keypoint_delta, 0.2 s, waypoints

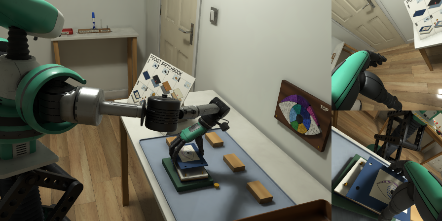R 111 700 995, -2 100 -3, -97 -3 -24, 96, tips 0 -11 121, 22 107 121, 3 106 122, -15 108 118, -29 106 101. L -550 385 1505, 0 100 0, -69 0 -72, 96, tips 15 12 123, 21 -106 124, 4 -106 125, -13 -107 122, -28 -104 102. Base. Camera 771, 2 45 89, 100 -3 0

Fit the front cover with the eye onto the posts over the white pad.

R500506500490499499508499503t500513503i500495502m500496500r500496501l499503498 L500500500 B500500500
